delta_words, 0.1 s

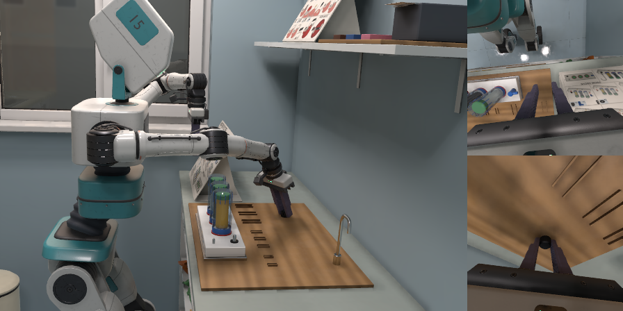R 214 591 1765, 32 91 28, -65 0 76, 28. L -126 400 1855, 0 100 0, -17 0 98, 35. Base. Camera 619, 1 22 98, 100 -5 0

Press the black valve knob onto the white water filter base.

R left 4 up 8 near 6 ccw 1 close 10 L right 0 B500500500
